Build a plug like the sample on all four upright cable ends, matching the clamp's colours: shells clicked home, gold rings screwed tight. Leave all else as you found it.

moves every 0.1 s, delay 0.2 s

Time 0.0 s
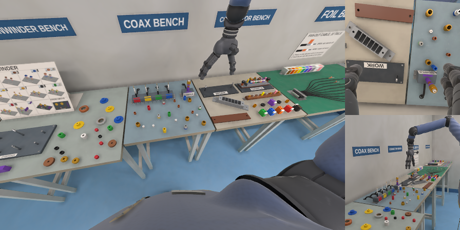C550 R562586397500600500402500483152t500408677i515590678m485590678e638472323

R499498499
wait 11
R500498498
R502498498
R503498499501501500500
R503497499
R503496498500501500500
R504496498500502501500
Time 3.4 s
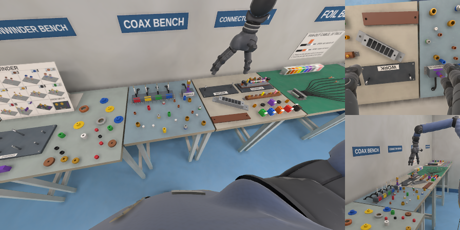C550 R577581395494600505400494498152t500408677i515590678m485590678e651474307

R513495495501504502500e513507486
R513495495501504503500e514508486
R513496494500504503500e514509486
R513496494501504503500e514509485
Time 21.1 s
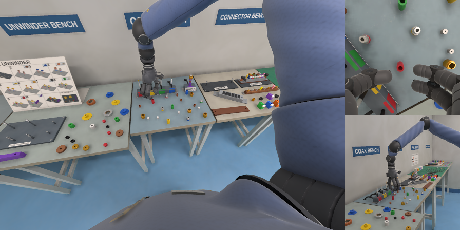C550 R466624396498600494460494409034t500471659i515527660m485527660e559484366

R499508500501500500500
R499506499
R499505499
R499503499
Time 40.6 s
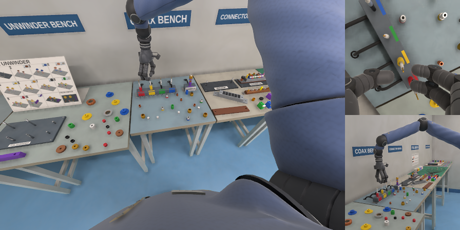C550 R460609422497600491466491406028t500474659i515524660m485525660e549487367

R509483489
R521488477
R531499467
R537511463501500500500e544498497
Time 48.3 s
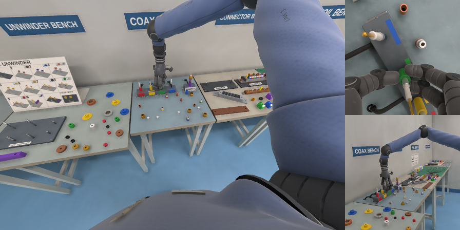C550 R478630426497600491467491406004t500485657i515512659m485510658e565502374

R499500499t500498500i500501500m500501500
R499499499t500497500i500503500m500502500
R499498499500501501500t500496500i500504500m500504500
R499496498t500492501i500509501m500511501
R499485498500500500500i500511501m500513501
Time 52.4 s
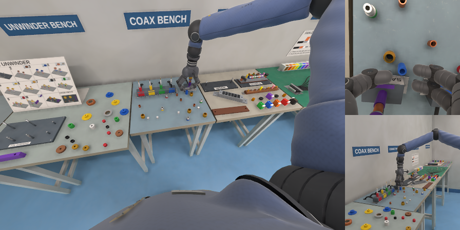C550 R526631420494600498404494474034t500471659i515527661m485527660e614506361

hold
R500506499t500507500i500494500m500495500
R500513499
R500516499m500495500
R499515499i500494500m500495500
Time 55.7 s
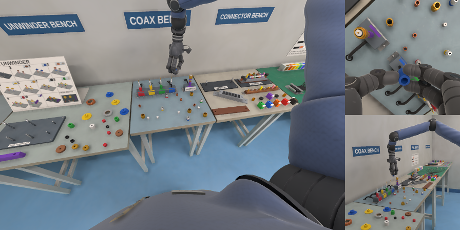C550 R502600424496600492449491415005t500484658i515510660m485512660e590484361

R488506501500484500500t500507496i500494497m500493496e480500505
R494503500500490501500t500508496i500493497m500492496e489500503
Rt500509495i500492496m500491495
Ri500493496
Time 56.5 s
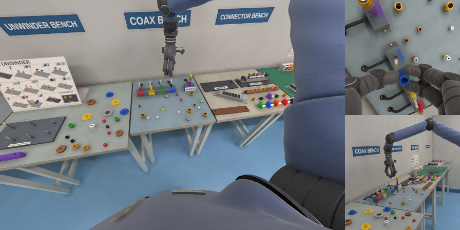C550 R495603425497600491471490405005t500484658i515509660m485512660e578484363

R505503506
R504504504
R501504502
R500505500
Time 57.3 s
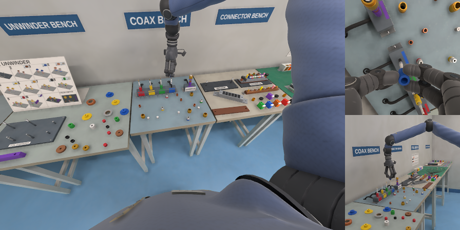C550 R497608428497600491471490405005t500484658i515509660m485512660e579486365

R499515499e504523511
R500518499e502523511
R500520499
R499521498m500492495
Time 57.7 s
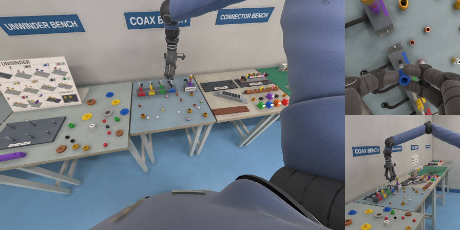C550 R497614428497600491471490405005t500484658i515509660m485512660e580491367

R499521498t500509496i500493496m500491495
R499521499t500508496m500492495
R499520499t500509495m500491495
R499519499t500510495i500492496
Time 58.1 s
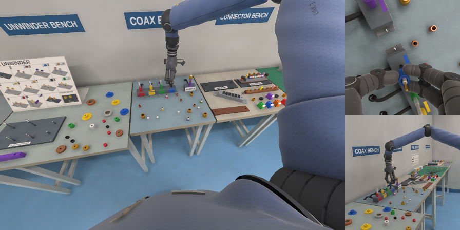C550 R497622428497600491471490405005t500484658i515509660m485512660e581497370

R499515499i500491495m500490494
R499510499
R499506499t500509495i500492496m500491495
R499507499t500510495
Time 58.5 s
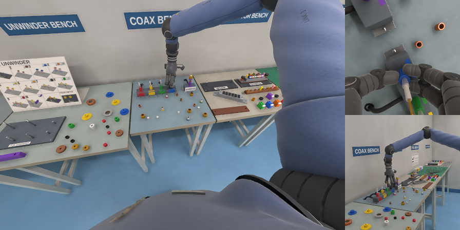C550 R497630428497600491471490405005t500484658i515509660m485512659e580503372

Rm500490495
hold
Rt500511495i500491496m500491496
hold
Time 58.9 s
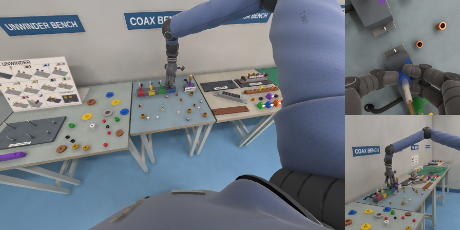C550 R497630429497600491471491405004t500484657i515509659m485512659e580503373

Rt500508496i500493497m500493497
R499503499t500503499i500497499m500497499
R499501499t500499500i500501500m500501500
R499500499t500497500i500502500m500502500
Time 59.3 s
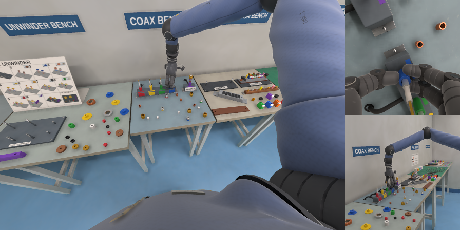C550 R497630429497600491471491405005t500484657i515510659m485512659e580503373

R499499498t500496500i500503500m500503500
Rt500495500i500504500m500504500
R499496499t500492501i500514502m500510501
R499489499t500495501i500516502m500510501
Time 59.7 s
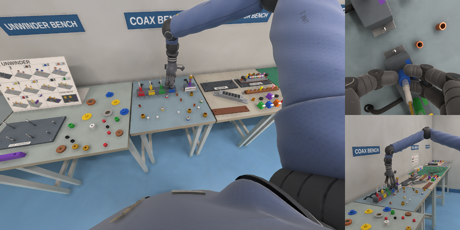C550 R497630428497600491471490405010t500481657i515512658m485515659e581503372

R499480499t500497501i500511501m500506501
R499470498i500503500e497484494
R499464499i500499500
R499463499i500498500
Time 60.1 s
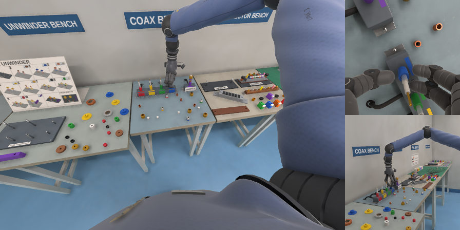C550 R497625428497600491471490405028t500475658i515526660m485524660e581501371

R500469499
R500476499
R499484499
R499491499
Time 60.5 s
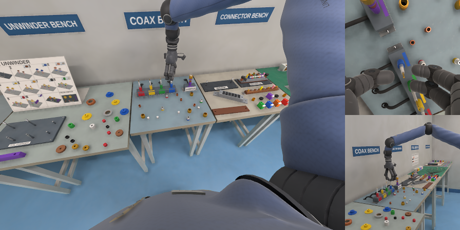C550 R497611428497600491471491405027t500474658i515524660m485524660e581493368

hold
hold
hold
R504504493
R509512486
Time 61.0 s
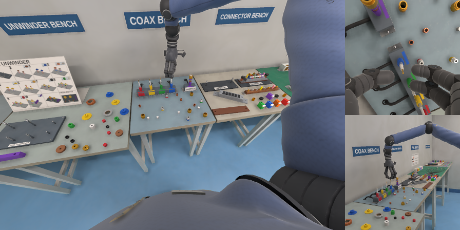C550 R497609428497600491471490405027t500474658i515524660m485524660e581491367

R516526481e519512502
R519537478500501500500
R517541478501505499500
R514538481503510499500
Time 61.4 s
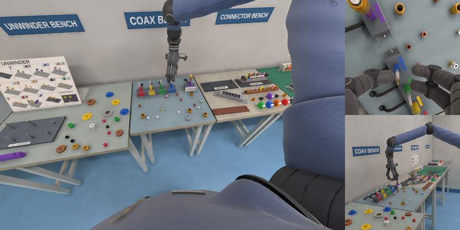C550 R501614424497600491471491405027t500474658i515524660m485524660e586493366

R509528487504513499500
R506519491503513499500
R502508495502508499500
hold
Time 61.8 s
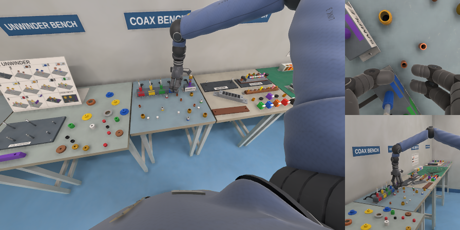C550 R507631417498600495459494409027t500474658i515524660m485524660e595502368

hold
hold
R500506499t500504500i500495500m500495500e496503502
R500512499
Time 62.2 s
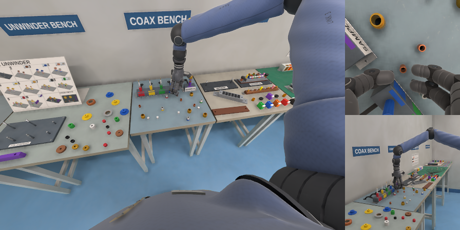C550 R508633416498600497453496412027t500474658i515524660m485524660e597504368

R500515499t500504500i500495500m500495500
R499514499500501500500t500503500i500495500m500495500
R499511499t500503500i500495500m500495500
R499507499t500503500i500495500m500495500
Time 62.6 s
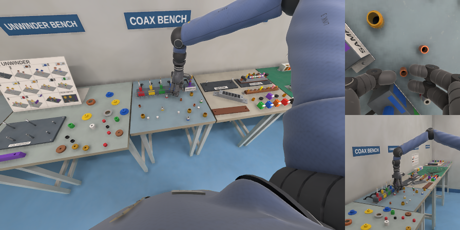C550 R508637416498600496453496412019t500478658i515520660m485520660e596505369

Rt500503500i500495500m500495500
Rt500504500i500495500m500495500
Rt500504500i500495500m500495500
Rt500504500i500495500m500495500
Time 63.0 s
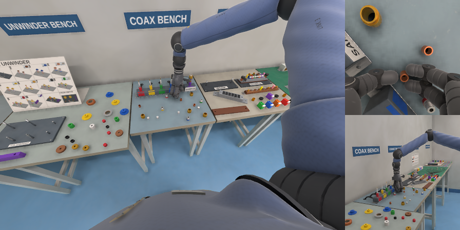C550 R508641416498600496452496412010t500482658i515514660m485514660e595508370

Rt500501500i500495500m500496500
Rt500501499i500499499m500499499
Rt500502498i500499498m500499498
Rt500504497i500499498m500498498
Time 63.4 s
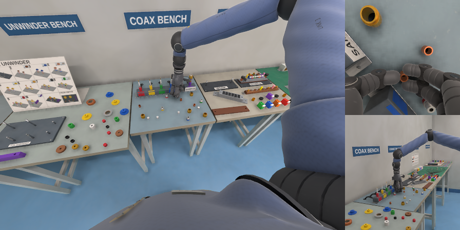C550 R508641416498600496452496412002t500485659i515509661m485509661e595508370

R500497499i500498498
R500488499t500505498i500497498m500496498
R499476499
R498461499i500497499
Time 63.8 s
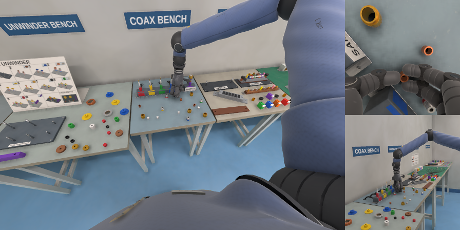C550 R508641416498600496452496412001t500486657i515509659m485509660e595508370

R497452499e499475490
R491447499499500500500i500496499e495472490
R482449499e485475494
R472456499e477480498
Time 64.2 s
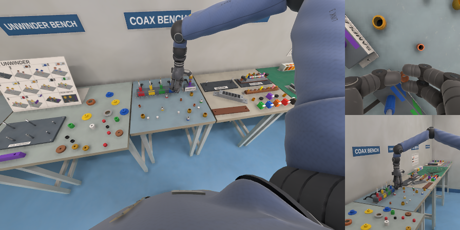C550 R508627416498600497452496412000t500487657i515509659m485509660e597500366

R463464500499500500500e469485502
R455471500e463489505
R450478499499500500500e458494507
R448487498499500500500e455499508
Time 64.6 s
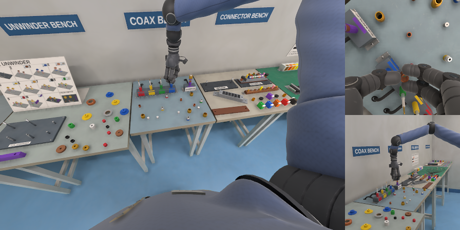C550 R497609416497600495452495412000t500487658i515508660m485509660e589490364

R448492499499500501500e455502508
R446495499499500501500e453504508
R447498499e453507508
R446501498499500501500e452510507
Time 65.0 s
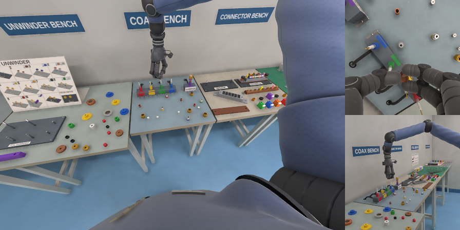C550 R476603416497600493452493413000t500487658i515508660m485509660e571488367

R447503498e453511505
R452506499
R457505499500500501500
R468505499
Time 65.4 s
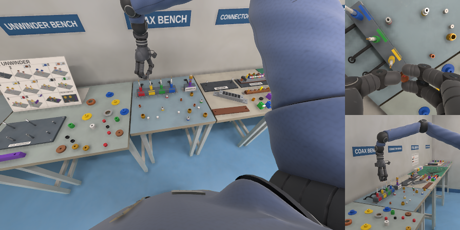C550 R454603416497600492452491413000t500487658i515508660m485509660e551490369

R479503499
R490501499
hold
hold
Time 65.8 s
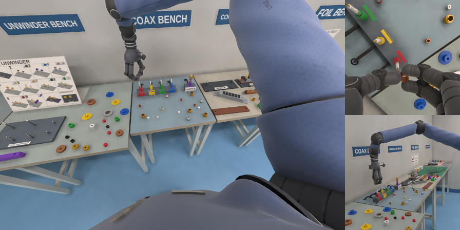C550 R440606416496600491452490413000t500487658i515508660m485509660e538494370

hold
R502500502
R504502504
R505503505
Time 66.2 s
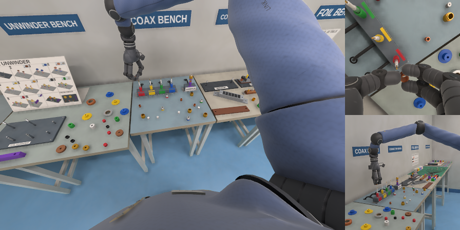C550 R440606416496600491452490413000t500487658i515508660m485509660e538494370

R505504504
R503504502
R500505500
R499506499
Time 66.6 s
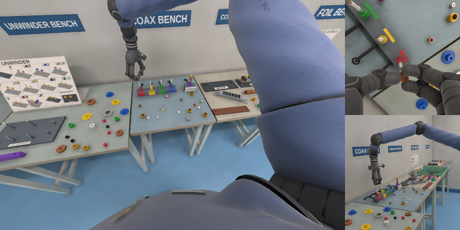C550 R442607418496600491452490413000t500487658i515508660m485509660e539495370

R499507498
R499509498
R499512499
R499516499
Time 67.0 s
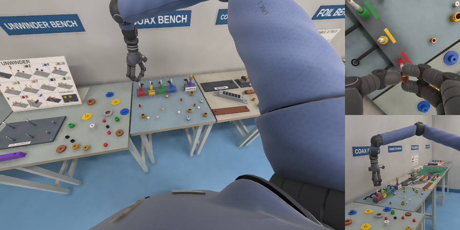C550 R442610419496600491452490413000t500487658i515508660m485509660e539497371

R499518499e496511504
R500519499
R500517498
R500513498
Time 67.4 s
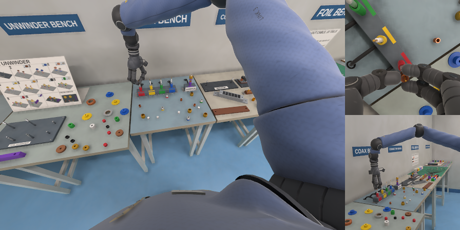C550 R442617419496600491452490413000t500487658i515508660m485509660e539501373

R499508499
R499506499
R499505499
hold
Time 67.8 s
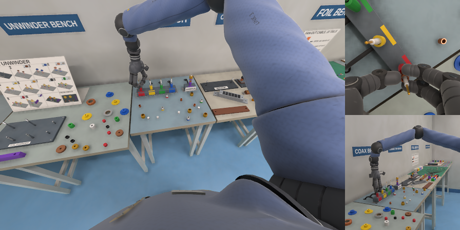C550 R442623418496600491452490413000t500487657i515508659m485509660e539504374

hold
Rt500502499i500499499m500498499
R499500499t500496500i500506500m500505500
Rt500489503i500514501m500513501
R499499499t500487504i500515501m500515501
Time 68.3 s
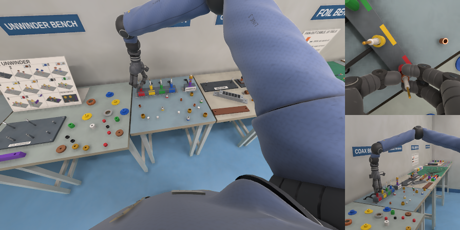C550 R442624419495600492452491413000t500487657i515508659m485509659e539505374

Rt500491501i500514501m500513501
R499495498i500507500m500506500
R500486498i500502500
R500475498
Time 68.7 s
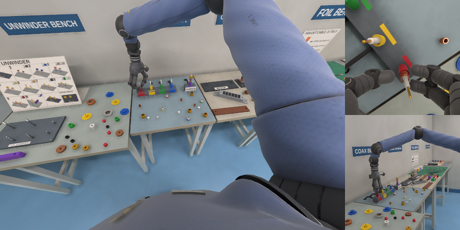C550 R442624419496600492452490413027t500475659i515524660m485524660e539505374

R499461498501499500500
R499453495501497499500e496472488
R500463481501497499500e501474489
R500482466501497499500
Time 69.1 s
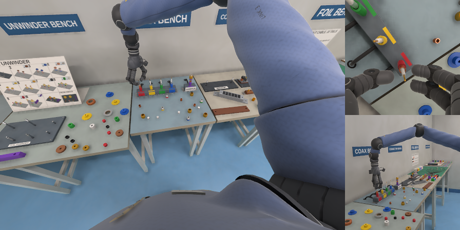C550 R442613418495600492453491412028t500474659i515525660m485525660e540500372

R502508459501497499500
R502527459501497499500
R502540461501497499500
R501541464501497499500
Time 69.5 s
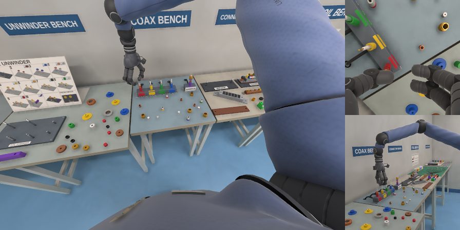C550 R443609405497600494457494410028t500474659i515524660m485525660e543492370

R501538468501497499500e499519508
R501535472e498517507
R501527480501499500500
R500518488
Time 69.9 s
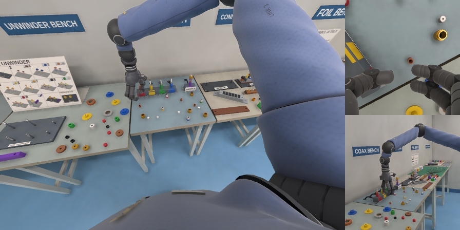C550 R443626391499600496461496408028t500474659i515524660m485525660e545499373

R500508494
hold
R499499499
hold
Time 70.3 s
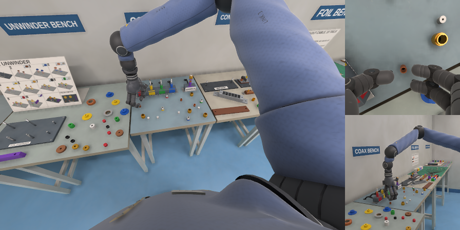C550 R444633387499600497461497408028t500474659i515524660m485525660e544504374

R499501499t500505500i500496500m500496500
R500506499t500506500i500495500m500495500
R500512499
R499515500t500503500i500495500m500495500
R499515500t500502500i500495500m500495500
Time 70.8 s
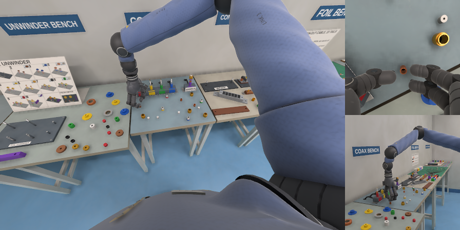C550 R444635387499600497461496408020t500479659i515521660m485521660e544505375

R499511499t500503500i500495500m500495500
R499507498t500503500i500495500m500495500
R499503499t500504500i500495500m500495500
Rt500504500i500495500m500495500
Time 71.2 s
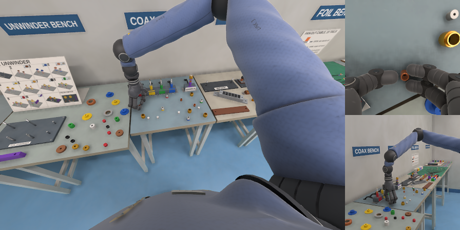C550 R444641387499600497461496408012t500482659i515515660m485516660e543509376

Rt500504500i500495500m500495500
Rt500504500i500495500m500495500
Rt500500499i500500499m500500499
Rt500502498i500500499m500499499
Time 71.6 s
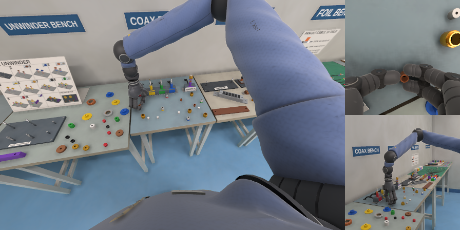C550 R444642387499600497461496408003t500485659i515510660m485511660e543510376

Rt500503497i500498498m500498498
Rt500504497m500497498
R499496499t500504498i500496499m500496498
R500486501
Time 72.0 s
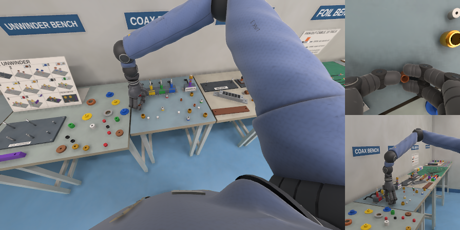C550 R444642387499600497461496408002t500486658i515510659m485511660e543510376

R502474504499500500500i500497499e505485495
R505461511m500496499e509478493
R509453519499500500500e512476492
R512450528498500501500t500504498e514477492
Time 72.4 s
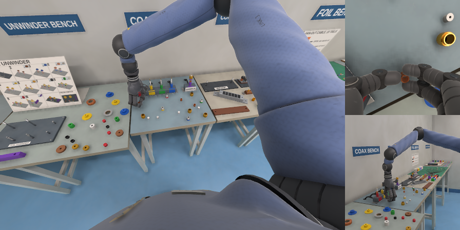C550 R444635389498600496461496408000t500487658i515508659m485510659e545506375

R514454532e512479492
R515458536498500500500e507481492
R516461539498500500500e504484493
R516469540e502490495
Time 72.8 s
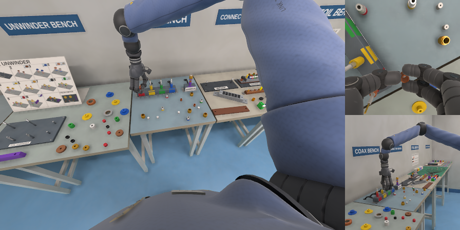C550 R449615401497600494461493408000t500487658i515508659m485510660e551496372

R516478537499500500500e499495497
R512494526e497502501
R506505515500500500500e496506503
Re497507503
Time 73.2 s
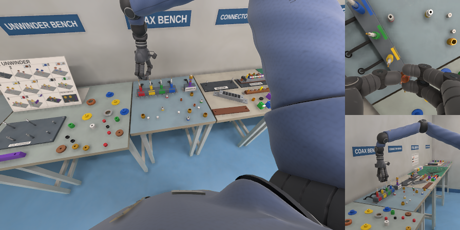C550 R457604417496600491462490408000t500487658i515508659m485510660e552490369

R500502500
hold
hold
R502501502
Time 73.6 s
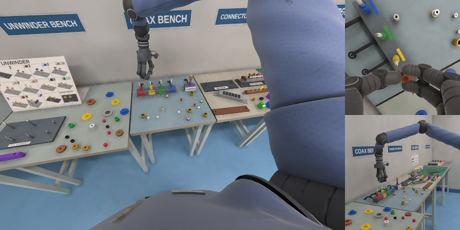C550 R458606419496600491462490408000t500487658i515508659m485510660e552491369

R505502505
R506503506
R504503504
R501504502
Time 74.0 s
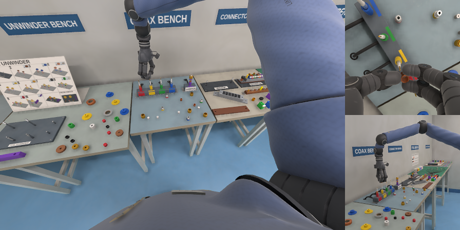C550 R459607421496600491462490408000t500487658i515508659m485510660e553492370

R500505500
R499506498
R500507498
R499509498
